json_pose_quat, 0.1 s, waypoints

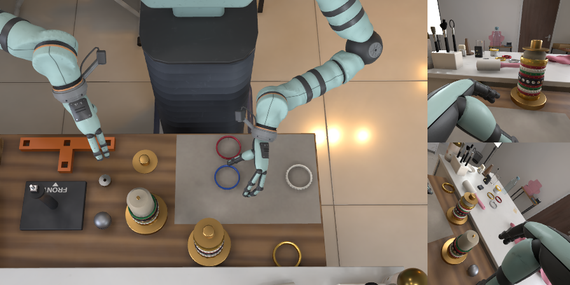R 444 -206 312, 0 0 -100, 94 34 0, 81, tips 13 -10 103, 18 89 104, 3 90 105. L 468 101 77, 37 -65 -67, -90 -43 -8, 81, tips 13 8 104, 18 -85 106, 3 -86 105. Base. Camera 848 33 1283, -37 0 -93, 1 100 0
{"right": {"position": [0.444, -0.206, 0.312], "rotation": [0.001, -0.573, -0.820, -0.001], "gripper": 0.081, "thumb": [0.013, -0.010, 0.103], "index": [0.018, 0.089, 0.104], "middle": [0.003, 0.090, 0.105]}, "left": {"position": [0.468, 0.101, 0.077], "rotation": [0.185, 0.764, -0.500, 0.364], "gripper": 0.081, "thumb": [0.013, 0.008, 0.104], "index": [0.018, -0.085, 0.106], "middle": [0.003, -0.086, 0.105]}, "base": [0.000, 0.000, 0.000]}

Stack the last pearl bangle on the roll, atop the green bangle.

{"right": {"position": [0.444, -0.207, 0.313], "rotation": [-0.004, -0.571, -0.821, -0.003]}, "left": {"position": [0.458, 0.151, 0.072], "rotation": [0.184, 0.764, -0.500, 0.363], "index": [0.018, -0.087, 0.105]}, "base": [0.000, 0.000, 0.001]}
